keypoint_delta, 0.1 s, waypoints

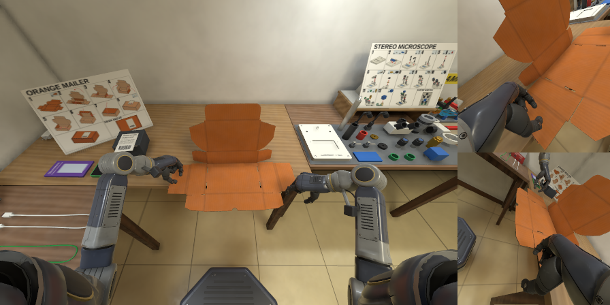R 261 582 292, -10 99 4, -91 -10 40, 39, tips 15 9 124, 15 82 125, 6 43 75, -10 40 66, -22 39 60. L -205 556 365, 22 97 -7, -42 3 -91, 9, tips 16 -29 123, 17 -63 123, 6 -43 70, -10 -41 63, -21 -39 57. Base. Head 0 48. Camera 1361, 0 75 67, 100 0 0

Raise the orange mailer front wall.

R469494514503499508508502498t500503500i500497500m500500500r500500500l500500500 L501488485494505498525492536t498516502i498482503m500500503r500501503l500500502 B499499500 E501500
